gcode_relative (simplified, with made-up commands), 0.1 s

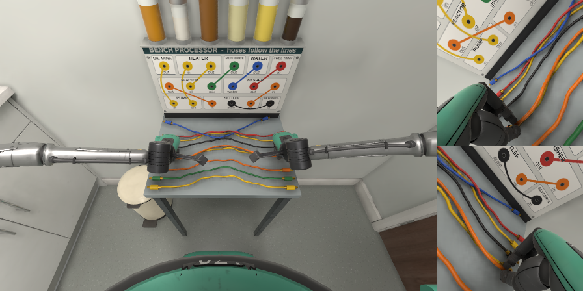R 467 -212 36, 9 -21 -97, 100 2 9, 0, tips 15 37 125, 17 54 126, 6 44 66, -10 42 58, -22 41 53. L 455 161 37, 9 20 -98, -100 2 -9, 0, tips 15 -36 125, 16 -53 126, 6 -45 63, -10 -43 56, -22 -42 51. Base. Head 0 50. Camera 102 0 579, 60 0 -80, 0 -100 0

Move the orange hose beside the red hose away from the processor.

T1 G91 G1 X-3.7 Y-0.2 Z-6.0 A0.0 B-0.1 C0.3 S0.0
T1 M100 (middle) 0.0 0.0 -1.1
T2 G91 G1 X-3.7 Y0.1 Z-5.8 A0.0 B0.0 C-0.6 S0.0
